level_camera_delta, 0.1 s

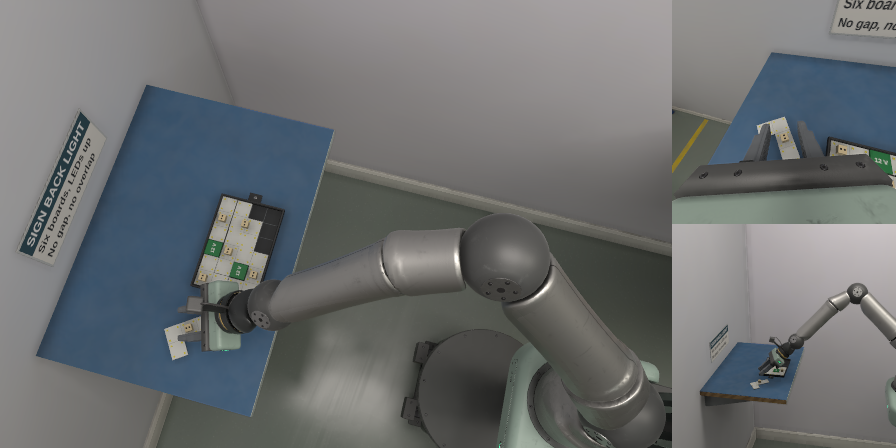R -267 963 96, -76 64 -6, -8 -1 100, 38. Base. Camera 1983, 0 96 28, 100 0 0

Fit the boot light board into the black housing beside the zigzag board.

R501504501499483500500 B500500500
